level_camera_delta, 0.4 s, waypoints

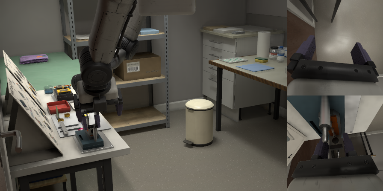R -220 525 1310, 14 92 -35, 93 -1 37, 39. L -131 327 924, -8 83 55, 97 -5 22, 94. Base. Camera 601, -1 30 95, 100 4 0

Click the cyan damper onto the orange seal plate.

R499491501500500500507 B500500500
